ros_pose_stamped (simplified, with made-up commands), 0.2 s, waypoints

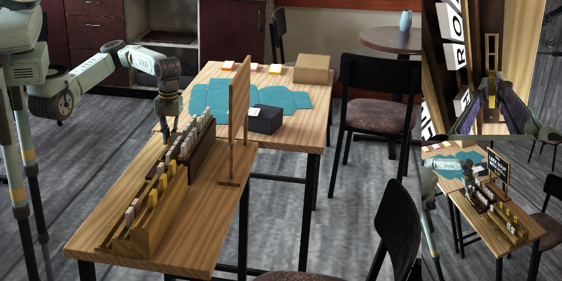R 602 -42 61, 0 0 -100, -91 41 0, 11. Base. Camera 438 -1716 852, 16 89 -43, 98 -18 0
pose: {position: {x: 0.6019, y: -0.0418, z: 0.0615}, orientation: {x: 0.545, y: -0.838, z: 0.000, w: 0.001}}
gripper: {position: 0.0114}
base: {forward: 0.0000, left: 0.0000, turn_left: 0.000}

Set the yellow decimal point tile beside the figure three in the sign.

pose: {position: {x: 0.6019, y: -0.0418, z: 0.0563}, orientation: {x: 0.550, y: -0.835, z: 0.001, w: 0.000}}
gripper: {position: 0.0096}
